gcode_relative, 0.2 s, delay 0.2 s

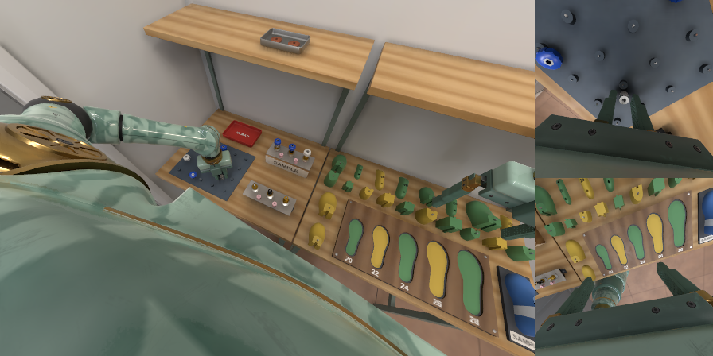R 405 -242 292, 0 0 -100, 0 -100 0, 110. L 309 392 20, 0 0 -100, 72 -70 0, 26. Base. Head 32 59. Camera 94 36 630, 43 27 -86, 54 -84 0

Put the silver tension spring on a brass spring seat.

T2 G91 G1 X-0.2 Y-0.2 Z-0.3
